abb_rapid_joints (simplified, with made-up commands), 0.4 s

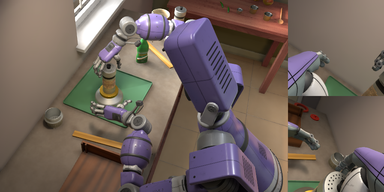R joints 123 81 -87 99 -73 63 153, 502 -352 235, 0 0 -100, 74 67 0, 89, tips 15 -6 124, 21 99 125, 4 99 125, -13 98 122. L joints 78 8 -83 108 -13 -64 143, 471 -231 165, 25 -89 -37, -96 -27 0, 96, tips 15 36 106, 21 -129 107, 4 -131 108, -12 -130 105. Torso joints 388. Base. Camera 305 607 1166, 2 -67 -75, -99 -11 8
T_ROB_R: MoveAbsJ [123.2,80.5,-86.6,98.7,-72.5,63.0,153.3], v10, fine, tool0;
T_ROB_R: g_MoveTo 89.5;
T_ROB_R: Set_thumb [15.0,-5.7,123.8];
T_ROB_R: Set_index [21.1,98.7,125.1];
T_ROB_R: Set_middle [3.8,98.8,124.9];
T_ROB_R: Set_ring [-13.0,98.4,121.7];
T_ROB_L: MoveAbsJ [78.0,7.7,-82.6,107.7,-13.4,-64.1,143.3], v10, fine, tool0;
T_ROB_L: g_MoveTo 96.0;
T_ROB_L: Set_thumb [15.2,36.3,105.8];
T_ROB_L: Set_index [20.9,-129.5,107.1];
T_ROB_L: Set_middle [4.1,-130.5,108.3];
T_ROB_L: Set_ring [-12.0,-130.3,104.6];
Set_torso [388.3];
Set_base [0.0,0.0,0.0];

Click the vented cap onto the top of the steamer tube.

T_ROB_R: MoveAbsJ [126.8,80.2,-82.9,96.8,-71.3,70.2,154.1], v150, fine, tool0;
T_ROB_R: g_MoveTo 88.8;
T_ROB_R: Set_thumb [15.0,-4.7,123.8];
T_ROB_R: Set_index [21.0,98.8,125.1];
T_ROB_R: Set_middle [4.5,99.1,124.8];
T_ROB_R: Set_ring [-12.9,98.6,121.7];
T_ROB_L: Set_thumb [15.5,36.1,105.9];
T_ROB_L: Set_index [20.9,-129.6,107.0];
T_ROB_L: Set_middle [4.2,-130.7,108.2];
T_ROB_L: Set_ring [-11.9,-130.5,104.5];
Set_base [0.1,0.0,0.0];
